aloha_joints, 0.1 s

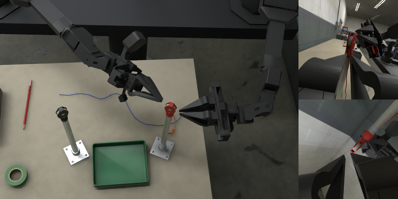R joints 44 50 45 -39 -14 -15, 591 83 312, 60 79 12, -41 43 -80, 12. L joints 12 45 59 95 74 73, 608 151 261, 7 -100 1, -100 -7 -4, 7. Camera 1031 22 1178, -45 4 -89, 1 100 4
[0.214, 0.786, 1.023, 1.652, 1.296, 1.278, 0.11, 0.764, 0.866, 0.778, -0.679, -0.251, -0.261, 0.18]

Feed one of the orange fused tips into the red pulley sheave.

[0.213, 0.816, 0.979, 1.654, 1.327, 1.298, 0.11, 0.764, 0.866, 0.778, -0.679, -0.251, -0.261, 0.18]
